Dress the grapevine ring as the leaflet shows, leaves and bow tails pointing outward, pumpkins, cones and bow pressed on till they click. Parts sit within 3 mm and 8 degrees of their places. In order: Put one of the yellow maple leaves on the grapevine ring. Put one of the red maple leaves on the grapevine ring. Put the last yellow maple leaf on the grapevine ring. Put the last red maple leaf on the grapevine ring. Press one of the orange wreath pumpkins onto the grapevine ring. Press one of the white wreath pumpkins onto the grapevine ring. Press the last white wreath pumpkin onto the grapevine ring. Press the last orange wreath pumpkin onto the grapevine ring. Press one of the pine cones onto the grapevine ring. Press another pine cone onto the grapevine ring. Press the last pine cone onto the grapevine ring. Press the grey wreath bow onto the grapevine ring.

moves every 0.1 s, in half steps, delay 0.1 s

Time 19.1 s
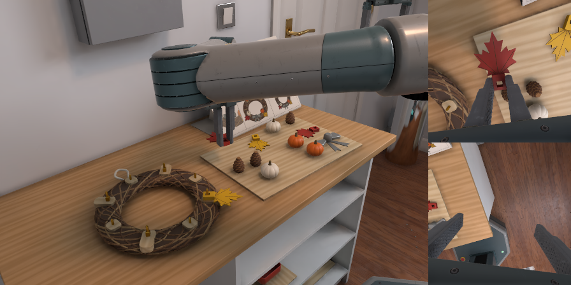C529 R639576554500600500596500527128e722526559 L502622473500600501590500545021e489544389

L381482446499538502500e501482451
L380494444499538502500
L380500446499538502500
L384508445499536502500
L394514451499534502500
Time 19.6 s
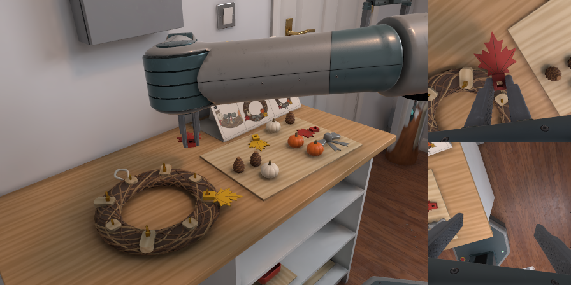C529 R639576554501600500596500527128e722526559 L478618462501600500598499519021e489540378

L419520460499526502500
L443524474501520503500
L469518486501512503500
hold
hold
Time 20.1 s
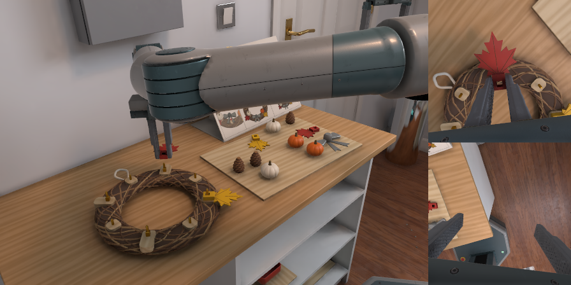C529 R639576554501600500596500527128e722526559 L462622455501600500600499501021e489542375

hold
L503498499
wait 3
L504498501
hold
hold
L504502501
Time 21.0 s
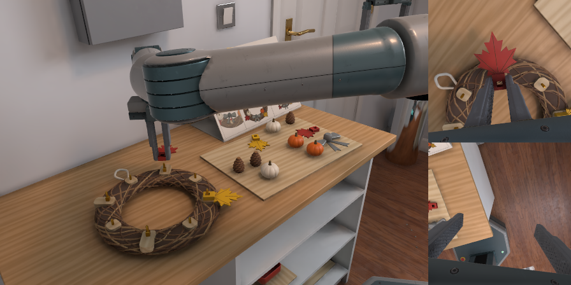C529 R639576554501600500596500527128e722526559 L461622455500600500600500500021e489542375

L504510500
L504524500
L503536499
L502540501
L501538498
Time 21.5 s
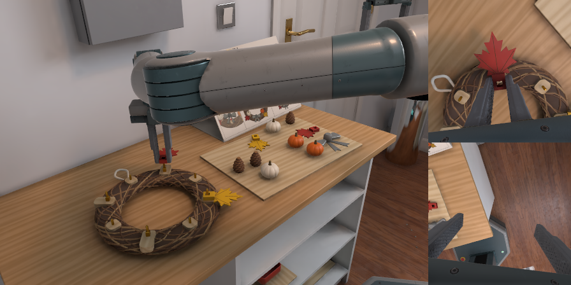C529 R639576554501600500596500527128e722526559 L461626455500600500600500500021e489544376

L501530498
L501524498
L503514499
hold
hold
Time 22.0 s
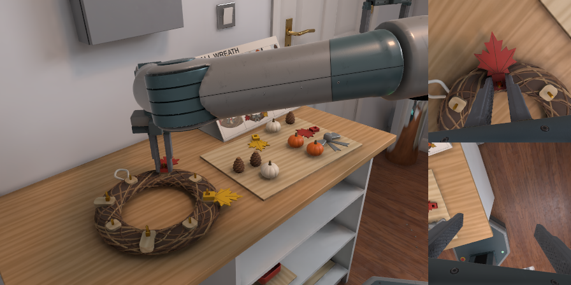C529 R639576554501600500596500527128e722526559 L461633455500600500600500500021e489546376

hold
L503498499500500500517
hold
hold
hold
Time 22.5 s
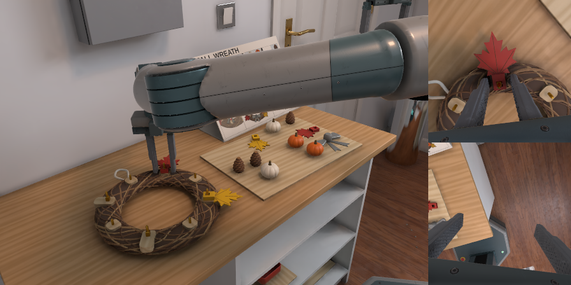C529 R639576554501600500596500527128e722526559 L461633455500600500600500500038e489547376

L502494501
L502478501e499484504
L507458505500498500500e498480506
L526440521
L552434539500496500500
L577446562500496500500
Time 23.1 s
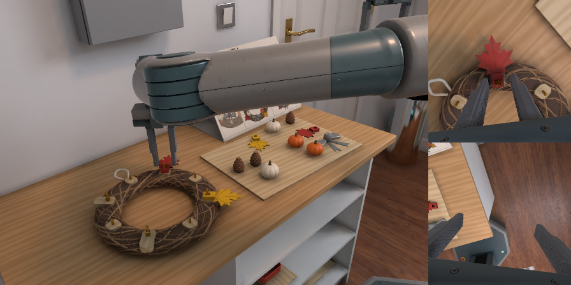C529 R639576554501600500596500527128e722526559 L463627457500600500600500501038e489544376

L593462576499494502500
L605480585500494500500e496496571
L608490586500494500500
L610496587501494498500
L610498587500494500500
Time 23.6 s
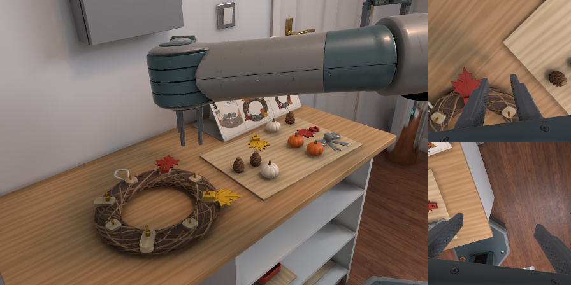C529 R639576554501600500596500527128e722526559 L483621473499600500600501505038e489542386

L610498589
L608498588500494500500e511504600
L608498588e516502604
L608498586501494498500e521500608
L608498586501494498500
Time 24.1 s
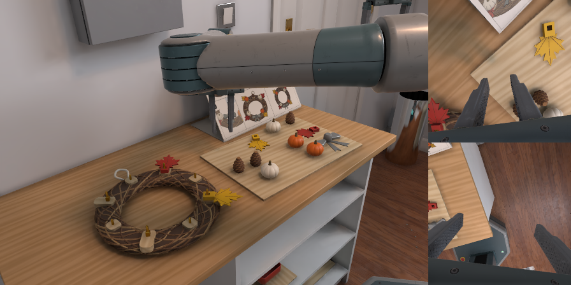C529 R639576554501600500596500527128e722526559 L505621491499600500600501509038e490543405

L608500586501494498500
L603506584500494500500
L593512576
L572522558500496500500
L552528539
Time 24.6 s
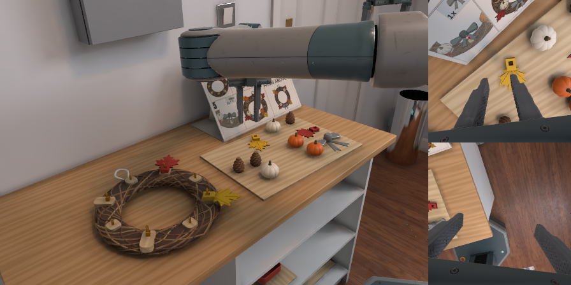C529 R639576554501600500596500527128e722526559 L527623509499600499599501513038e498545430

L529522520
hold
hold
hold
hold
hold
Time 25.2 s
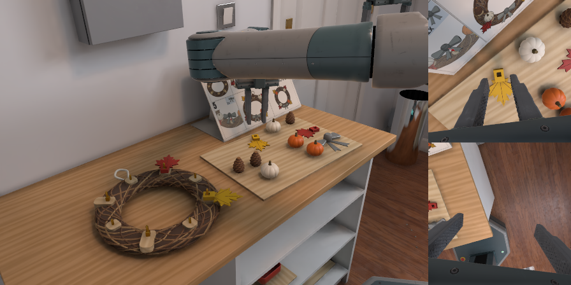C529 R639576554500600500596500527128e722526559 L530626512500600500599500513038e500547433

hold
L498500495
hold
hold
L499498497
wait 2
L501520498
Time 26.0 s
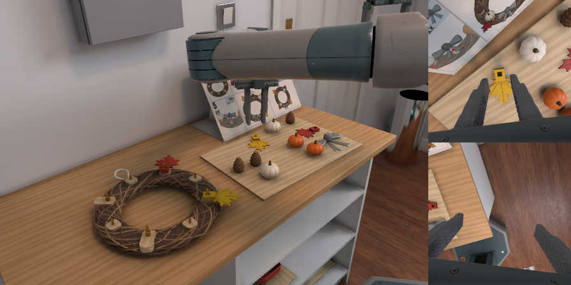C529 R639576554500600500596500527128e722526559 L530626512500600500599500513038e499548433

L501542498
L501564496e507532505
L501570498e507536503
L501560498502502501500e507530505
L501544498e507526505
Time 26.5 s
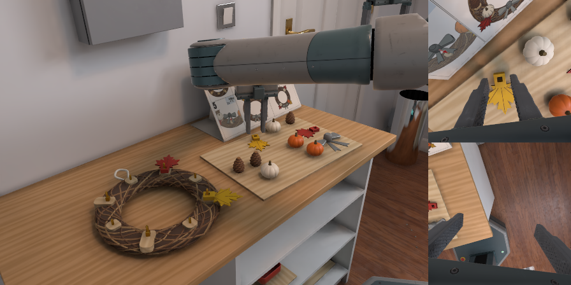C529 R639576554500600500596500527128e722526559 L530637512500600500599500513038e500553434

L501524498e504516501
Le503508503
hold
L501500498
hold
hold
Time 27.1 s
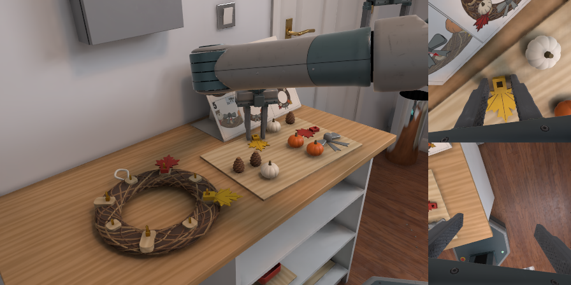C529 R639576554500600500596500527128e722526559 L530640512500600500599500513038e501555434

L501498498500500500462
hold
hold
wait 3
L499482497
L499462497500504500500
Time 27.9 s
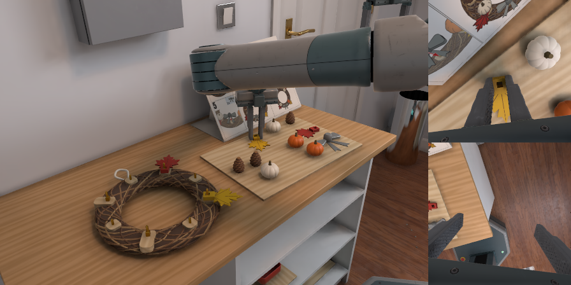C529 R639576554500600500596500527128e722526559 L530640512500600500599500513021e501555434

L493432491500516500500
L483408483500528500500
L462396464500538500500
L440398445500544500500e469442437
L420416424498548499500e464450414
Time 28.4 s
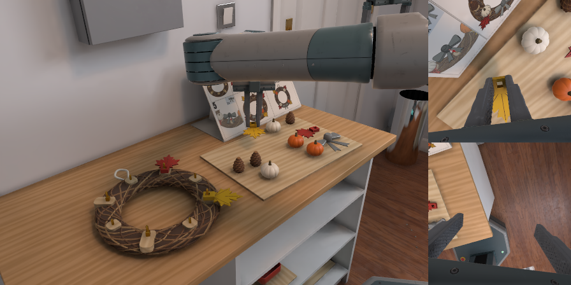C529 R639576554500600500596500527128e722526559 L526625509499600501600501497021e498548430

L405436412498548499500e465456401
L397460405498548499500
L392476401498548499500
L390486400500550500500
L389494398500550500500
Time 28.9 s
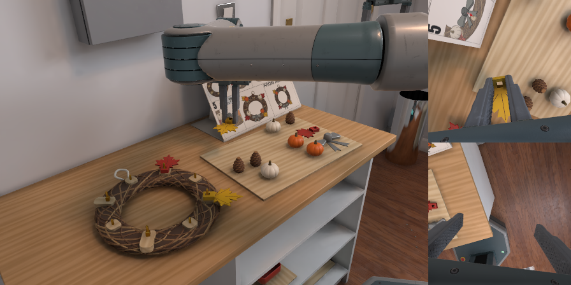C529 R639576554500600500596500527128e722526559 L506615491500600500593500463021e491540410

L389498398500550500500e490496398
L391498399499548502500e494492404
L390498400499548502500
L390498400499548502500
L390498400499550502500
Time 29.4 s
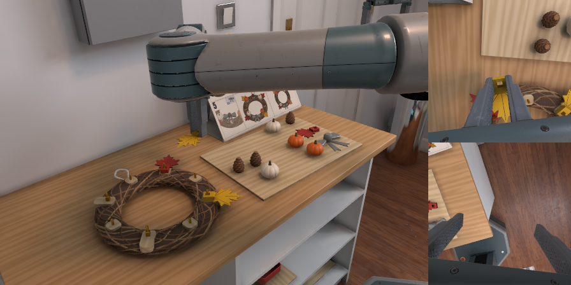C529 R639576554501600500596500527128e722526559 L483614471500600500575500434021e488539388

L388498400499550502500
L390498400499550502500
L390498400500550500500e506494445
L390498400500550500500
L390498400499550502500
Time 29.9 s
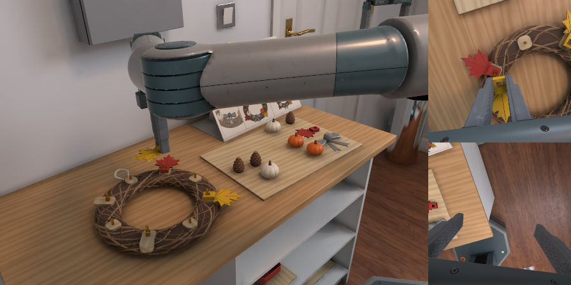C529 R639576554501600500596500527128e722526559 L460614451501600500547500412021e489539372

L390502400499550502500
L392508401501548503500
L397516405501546503500
L409526414501544503500
L431534435499536502500e498510510
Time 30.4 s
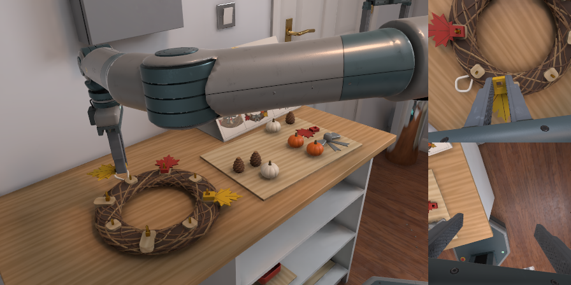C529 R639576554501600500596500527128e722526559 L438616431501600501515500401021e491540365

L454536457499528502500e496508516
L478526479
L493514491499510504500
L499502497
hold
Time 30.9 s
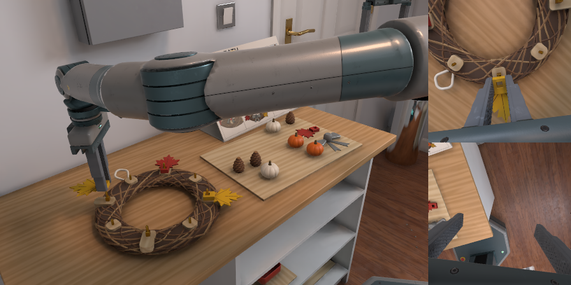C529 R639576554501600500596499527128e722526559 L429622424500600500499500400021e491541366

L502496501500500500500
hold
hold
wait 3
L506496502
hold
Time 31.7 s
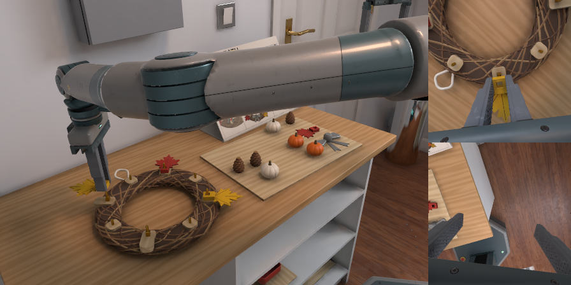C529 R639576554501600500596500527128e722526559 L429622424500600500499500400021e491541366

hold
hold
hold
L504504500
L505512498
L505526498
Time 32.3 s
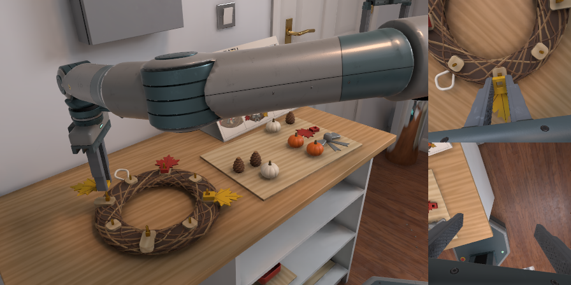C529 R639576554501600500596500527128e722526559 L430623425500600500499500400021e491541366

L503534499
L503538499
L502536501
L503530499
L503524499
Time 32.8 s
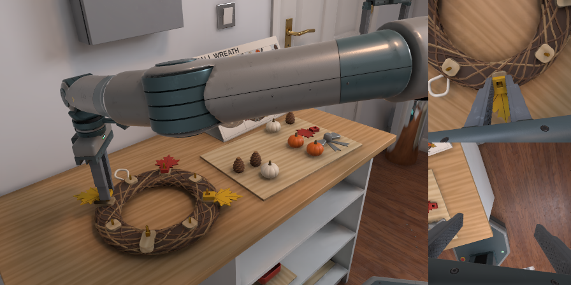C529 R639576554501600500596500527128e722526559 L430630425500600500499500400021e491544367

L503514499
hold
hold
hold
L503496499500500500517
hold
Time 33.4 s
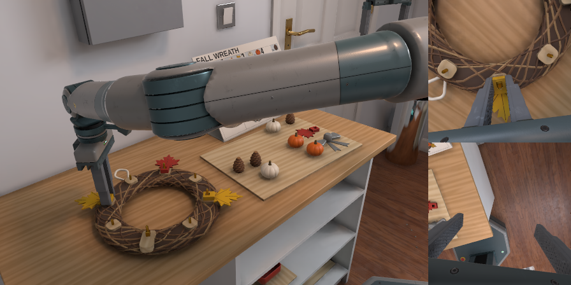C529 R639576554501600500596500527128e722526559 L430633425500600500499500400021e491545367

hold
hold
L504494501
L504476501
L511456504
L533438519500496500500
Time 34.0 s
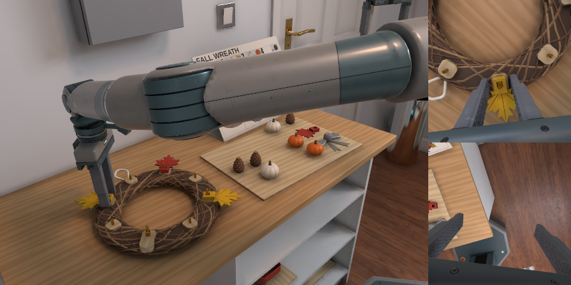C529 R639576554501600500596500527128e722526559 L430632425500600500499500400038e491545367

L562432539500494500500
L593444559500490500500
L612462571500490500500e500482496
L623480577500490500500
L626492580501490498500
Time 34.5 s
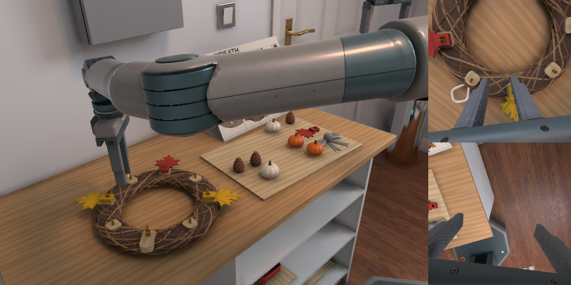C529 R639576554501600500596499527128e722526559 L442621433499600500504500400038e491541363

L628496581501490498500
L628498581501490498500
L629498581501490498500
L629498581501490498500e490500554
L629498581501490498500
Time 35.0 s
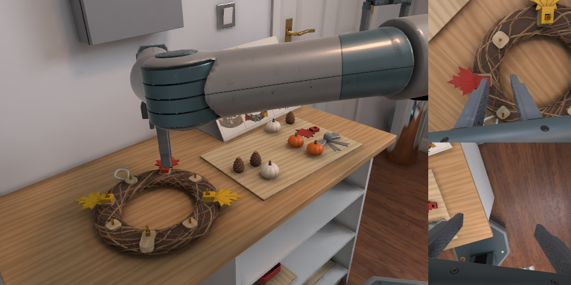C529 R639576554501600500596499527128e722526559 L468620449499600500511500401038e490541367

L628498581501490498500
L628498581501490498500
L628498581501490498500
L628498581501490498500e496504595
L626498580500490500500
